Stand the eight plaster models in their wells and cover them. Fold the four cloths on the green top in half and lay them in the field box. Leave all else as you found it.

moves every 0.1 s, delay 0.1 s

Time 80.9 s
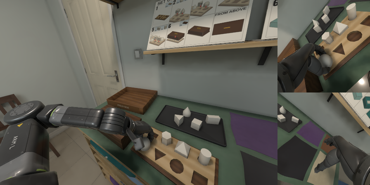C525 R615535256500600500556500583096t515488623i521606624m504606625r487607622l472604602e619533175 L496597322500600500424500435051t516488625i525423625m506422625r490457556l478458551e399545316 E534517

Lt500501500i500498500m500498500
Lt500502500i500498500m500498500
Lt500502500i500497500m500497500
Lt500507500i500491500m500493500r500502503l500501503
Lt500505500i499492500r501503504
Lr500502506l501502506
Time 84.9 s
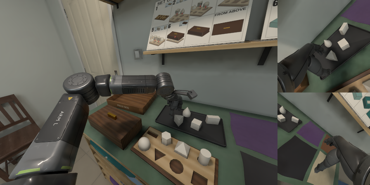C525 R615535256500600500556500583096t515488623i521606624m504606625r487607622l472604602e618533175 L544581357499600500433499425066t515494625i524413625m506413625r490460566l478461560e451527329 E534517

L532499524500497500500
L531499522501497500500
L529499520501498499500
L526499519501498499500
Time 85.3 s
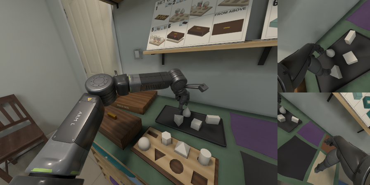C525 R615535256500600500556500583096t515488623i521606624m504606625r487607622l472604602e618533175 L558581366499600500436499423066t515494625i524413625m506413625r490460566l478461560e468531328 E534517

L523499518501498499500e533506492
L516499512500498500500e525505492
L506498505
L500498501
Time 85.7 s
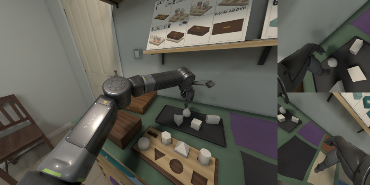C525 R615535256500600500556500583096t515488623i521606624m504606625r487607622l472604602e618533175 L567581373499600499438499422066t515494625i524413625m506413625r490460566l478461560e478533325 E534517

L498498500501500499500
L498498500
hold
hold
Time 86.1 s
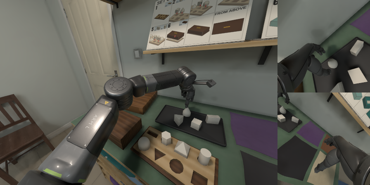C525 R615534256500600500556500583096t515488623i521606624m504606625r487607622l472604602e618533175 L567581373500600500438500422066t515494625i524413625m506413625r490460566l478461560e478533326 E534517

L499504500t500498500i500502500m501503500
L498509500t500497500m500502500
L498514500t500491500i500504500m500504499r500500498l501499498
L498516501t499499500i500501500m500501500r500500501l501500500
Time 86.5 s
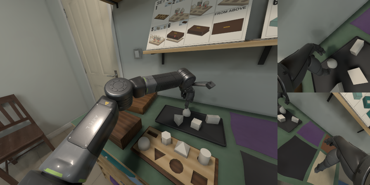C525 R615534256500600500556500583096t515488623i521606624m504606625r487607622l472604602e618533175 L567585373500600500438500422060t516490625i524415625m506415625r490460565l479461559e477535326 E534517

L499518501t500494500i500504500m500504500r500500499l500500499
L499519500t500503500i500501500m500499501r500500501l500500501
L499519499t500502500i500500499m500499500
L499517500500500499500i500499500
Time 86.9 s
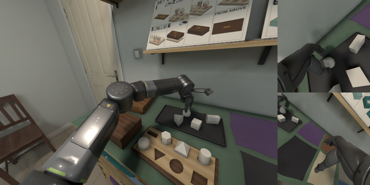C525 R615534256500600500556500583096t515488623i521606624m504606625r487607622l472604602e618533175 L567593374500600500438500422058t515489625i524417625m506416626r490460565l479461559e477539327 E534517

L499514500i500499500
L498511499e502502500
L498505499e502501500
Le502501500
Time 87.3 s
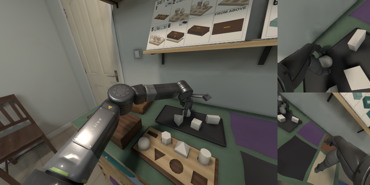C525 R615535256500600500556500583096t515488623i521606624m504606625r487607622l472604602e618533175 L567598374500600500438500422060t515490625i524416625m506416625r490460566l479461559e477541328 E534517

hold
L499499500
Lt500497500i500503500m500503500
Lt500495500i500505500m500505500
Li500505500m500505500
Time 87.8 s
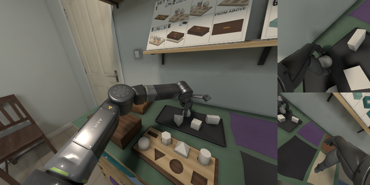C525 R615535256500600500556500583096t515488623i521606624m504606625r487607622l472604602e618533175 L567599374500600500438500421055t515488625i524418625m506418625r490460566l479461559e477541328 E534517

Lt500496500i500505500m500505500
Lt500496500i500505500m500505500
Lt500496500i500505500m500505500
Lt500496500i500505500m500505500
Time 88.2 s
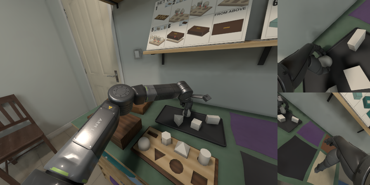C525 R615535256500600500556500583096t515488623i521606624m504606625r487607622l472604602e618533175 L567599374500600500438500422044t515483625i524424625m506424625r490460566l479461559e477541328 E534517

Lt500496500i500505500m500505500
Lt500501500i500502500m501500500
Lt500493499i500502500m500502499
Lt501486497i499504499m500505498r500500497l500500497
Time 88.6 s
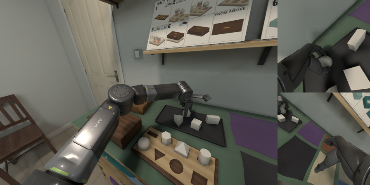C525 R615535256500600500556500583096t515488623i521606624m504606625r487607622l472604602e618533175 L567599374500600500438500422042t515484625i524427626m507426625r490460566l479461559e477541328 E534517

Lt501481496i499507498m499508497l501500497
Lr500500497
Lt501483497i499510498m500510498r500500497l501499498
Ll500500498
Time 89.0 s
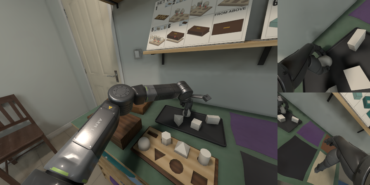C525 R615535256500600500556500583096t515488623i521606624m504606625r487607622l472604602e618533175 L567599374500600500438500422039t515481624i524427625m506426625r490460562l479461556e477541328 E534517

Lr500500497l500500498
Lr500500497l500500498
hold
Lt501482496r500499497l500499498
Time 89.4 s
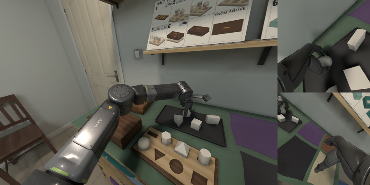C525 R615535256500600500556500583096t515488623i521606624m504606625r487607622l472604602e618533175 L567599374500600500438500422039t515481624i524428625m506427625r490460558l479460553e477541328 E534517

hold
hold
L499493499r500499499l500499499
L499488499
L498484500
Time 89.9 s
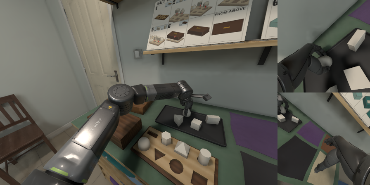C525 R615535256500600500556500583096t515488623i521606624m504606625r487607622l472604602e618533175 L567597374500600500438500421039t515481624i524427625m506427625r490458557l478459552e477540328 E534517

L498483500r499499499l500499499
L499482500
L499482499
L498480498
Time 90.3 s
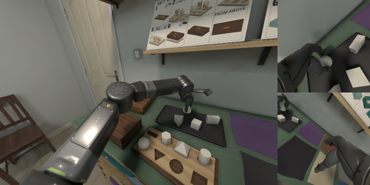C525 R615535256500600500556500583096t515488623i521606624m504606625r487607622l472604602e618533175 L567590374500600500438500421039t515481624i524428625m506427625r490458556l478458551e477538327 E534517

L497478497
L494478493e495486497
L492479489
L490485486
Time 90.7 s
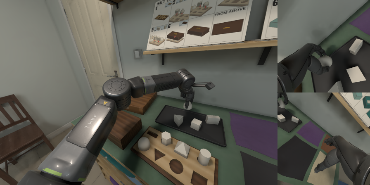C525 R615535256500600500556500583096t515488623i521606624m504606625r487607622l472604602e618533175 L566581371501600500438500422039t515481624i524427625m506427625r490458556l478458551e475532326 E534517

L489493485
L489498484
L488498482
L487499479
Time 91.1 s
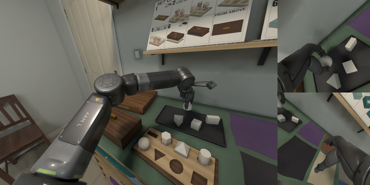C525 R615535256500600500556500583096t515488623i521606624m504606625r487607622l472604602e618533175 L561580364501600500438500422039t515481624i524427625m506427625r490458556l478458551e468529327 E534517

L485499477e486489499
L484499475e486488498
L484498474e484491499
L482498473
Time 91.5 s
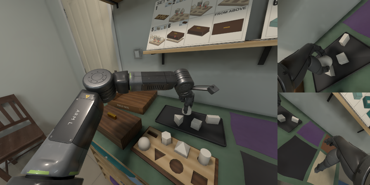C525 R615535256500600500556500583096t515488623i521606624m504606625r487607622l472604602e618533175 L555580353500600500438500421039t515481624i524428625m506427625r490458556l478458551e461524327 E534517

L482499471
L481499470
L481498471
L481499469t502482497r500499500e488492496
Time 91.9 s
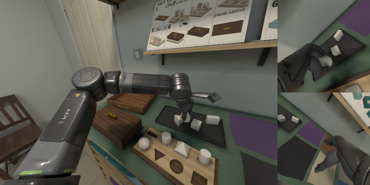C525 R615535257500600500556500583096t515488623i521606624m504606625r487607622l472604602e618533175 L548580341501600500438501421039t515481624i524428625m506427625r490458556l478458551e453522326 E534517

L481499469e489491495
L481499470e489491495
L481498470
L481499470
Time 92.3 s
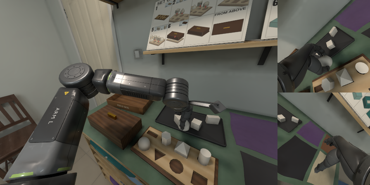C525 R615535256500600500556500583096t515488623i521606624m504606625r487607622l472604602e618533175 L540579327501600500438500421039t516481625i524428625m506427625r490457556l478458551e448518324 E534517

L482499472
L483499473
L484499474e495492494
L485499476500499500500
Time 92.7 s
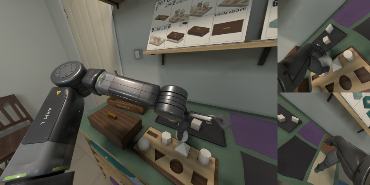C525 R615535256500600500556500583096t515488623i521606624m504606625r487607622l472604602e618533175 L534579316501600500438500421039t516481625i524428625m506427625r490457556l478458551e444515323 E534517

L485499478
L487499480
L488500482
L489501483
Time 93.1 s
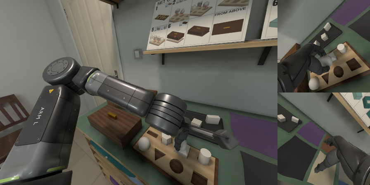C525 R615535256500600500556500583096t515488623i521606624m504606625r487607622l472604602e618533175 L528579307501600500439501421039t516481625i524428625m506427625r490457556l478458551e443513321 E534517

L490503485
L491509487
L492515488e506499500
L495518492
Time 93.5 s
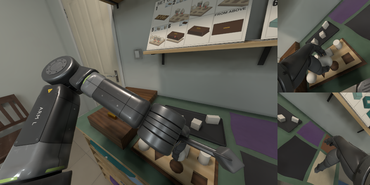C525 R615535257500600500556500583096t515488623i521606624m504606625r487607622l472604602e618533175 L525584301501600500439501421039t516481625i524428625m506427625r490457556l478458551e444513321 E534517

L498517497
L498515499
L498514500
L498513500
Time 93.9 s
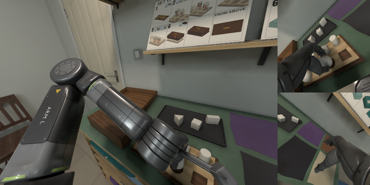C525 R615535257500600500556500583096t515488623i521606624m504606625r487607622l472604602e618533175 L524591300500600500439500421039t516481625i524428625m506427625r490457556l478458551e447515323 E534517

L499511499
L499506499
hold
hold
